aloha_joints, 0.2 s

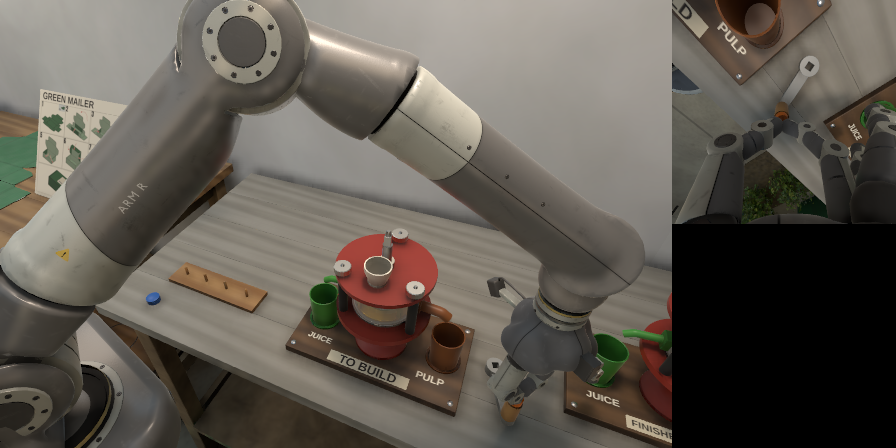R joints 18 44 -34 90 12 64 -53, 511 -407 89, 1 -1 -100, 90 -44 1, 0, tips 0 -13 175, 30 109 168, 0 6 175, -30 109 168. Torso joints 703. Base. Camera 96 -404 658, 60 51 -61, 63 -78 -3
[0.320, 0.776, -0.600, 1.564, 0.203, 1.116, -0.931, 0.00, 0.000, -0.013, 0.175, 0.030, 0.109, 0.168, 0.000, 0.006, 0.175, -0.030, 0.109, 0.168, 0.703, 0.000, 0.000, 0.000]

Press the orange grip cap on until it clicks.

[0.327, 0.797, -0.591, 1.564, 0.212, 1.106, -0.931, 0.00, 0.000, 0.007, 0.165, 0.030, 0.105, 0.171, 0.000, -0.020, 0.161, -0.030, 0.106, 0.171, 0.702, 0.000, 0.000, 0.000]
